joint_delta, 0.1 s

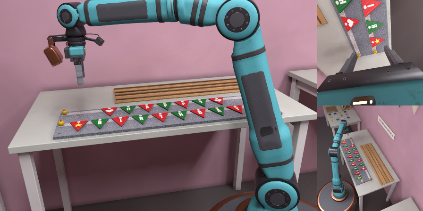R joints -50 12 82 0 86 -27, 521 556 195, 0 0 -100, -98 22 0, 80. Camera -554 694 499, 86 -36 -38, -39 -92 -3

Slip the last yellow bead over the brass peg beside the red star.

R500498503499501499500
